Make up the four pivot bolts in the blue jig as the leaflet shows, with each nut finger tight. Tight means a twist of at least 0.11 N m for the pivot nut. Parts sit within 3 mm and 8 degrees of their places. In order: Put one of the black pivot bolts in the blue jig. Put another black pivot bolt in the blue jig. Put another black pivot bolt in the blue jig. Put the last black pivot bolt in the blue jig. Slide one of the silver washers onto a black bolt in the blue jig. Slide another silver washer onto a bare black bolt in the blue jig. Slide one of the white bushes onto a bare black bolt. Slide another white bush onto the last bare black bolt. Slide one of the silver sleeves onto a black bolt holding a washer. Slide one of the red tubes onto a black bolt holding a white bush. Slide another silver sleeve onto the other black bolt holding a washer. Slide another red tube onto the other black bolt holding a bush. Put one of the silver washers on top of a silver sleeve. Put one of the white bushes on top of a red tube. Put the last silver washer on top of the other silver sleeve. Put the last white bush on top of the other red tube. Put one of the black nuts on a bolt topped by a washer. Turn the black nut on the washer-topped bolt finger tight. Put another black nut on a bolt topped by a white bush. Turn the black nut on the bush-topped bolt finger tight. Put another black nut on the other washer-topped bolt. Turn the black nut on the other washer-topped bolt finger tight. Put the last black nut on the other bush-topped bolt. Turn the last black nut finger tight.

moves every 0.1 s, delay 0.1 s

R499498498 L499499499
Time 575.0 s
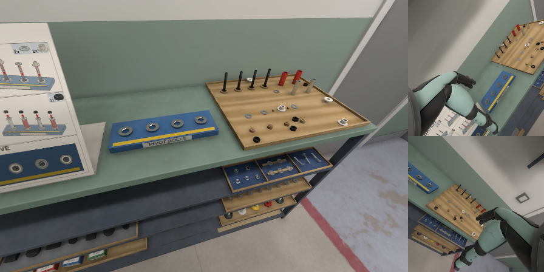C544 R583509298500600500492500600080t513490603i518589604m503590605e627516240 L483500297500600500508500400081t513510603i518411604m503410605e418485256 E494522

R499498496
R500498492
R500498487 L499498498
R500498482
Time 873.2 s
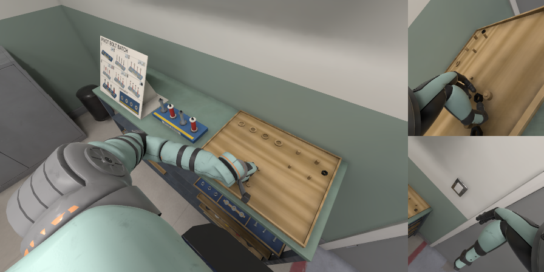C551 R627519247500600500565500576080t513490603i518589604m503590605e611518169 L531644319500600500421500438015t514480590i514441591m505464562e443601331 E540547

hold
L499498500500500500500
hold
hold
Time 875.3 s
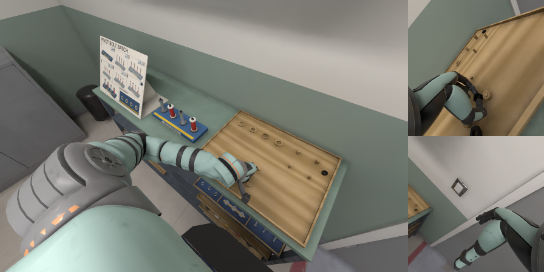C551 R627519247500600500565500576080t513490603i518589604m503590605e611518169 L531643319500600500422500438006t515475590i515449592m506463556e443600331 E540547

L487480512500494500500
L478477521500492500500
L471477528500491500500
L468480531500490500500
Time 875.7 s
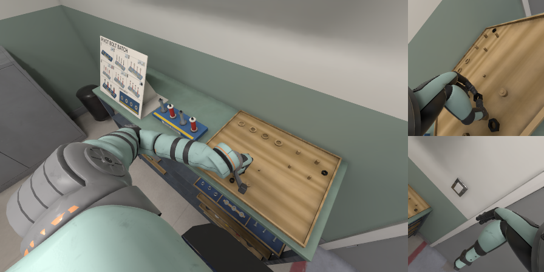C551 R627519247500600500565500576080t513490603i518589604m503590605e611518169 L524634327500600500428500430006t515475590i515449591m506462554e434593334 E540547

L467481533500489500500
L467483534500489500500e470465505
L467484534500489501500
L467484534500489501500
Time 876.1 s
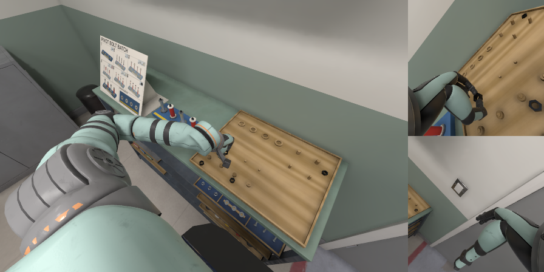C551 R627519247500600500565500576080t513490603i518589604m503590605e611518169 L510627342501600500441500419006t515475590i515449591m506462554e420578336 E540547

L467485534501489500500
L467486533501490500500
L466486534500490500500
L466487534500489500500
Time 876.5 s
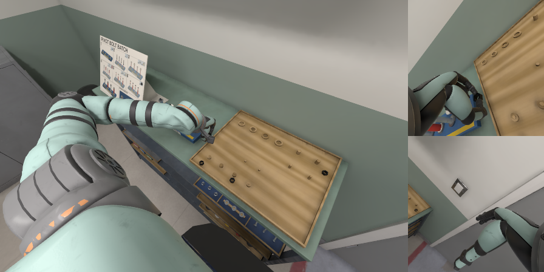C551 R627519247500600500565500576080t513490603i518589604m503590605e611518169 L496620358500600500455500411006t515475590i515449591m506462554e410561334 E540547

L466488534501489501500
L466489535501489501500
L466489535500489500500
L466489534500490500500
